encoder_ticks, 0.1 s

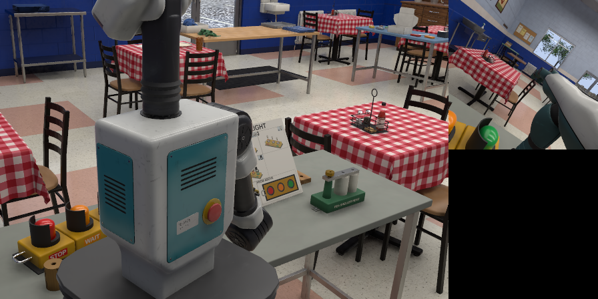R joints 1 27 117 10 -45 25, 528 -330 249, 57 4 -82, 82 -10 56, 96, tips 15 -36 107, 21 130 107, 4 131 108, -12 131 104, -31 125 83. Torso joints 450. Base. Camera -606 530 854, 60 -71 -37, -75 -66 4
2054,2360,3382,2166,1534,2328,96,15,-36,107,21,130,107,4,131,108,-12,131,104,-31,125,83,450,0,0,2048

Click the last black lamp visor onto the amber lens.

2056,2358,3377,2167,1536,2325,96,15,-36,106,21,130,107,4,131,108,-12,131,104,-30,125,84,450,0,0,2048
